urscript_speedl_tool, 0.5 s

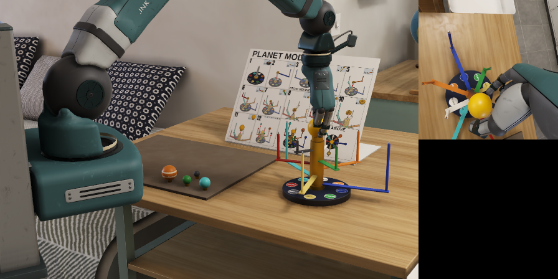R 238 369 1371, -2 80 60, 3 60 -80, 37, tips 15 11 125, 15 83 126, 7 44 74. Base. Camera 1372, -1 29 96, 100 3 0

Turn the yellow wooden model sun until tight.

speedl(in_tool([0.012, -0.007, 0.004, 0.00, -1.29, -1.70]), a=5)
rq_move(155)
set_thumb([0.000, 0.000, 0.000])
set_index([0.000, 0.000, 0.000])
set_middle([0.000, 0.000, 0.000])
set_base([0.000, 0.000, 0.000])
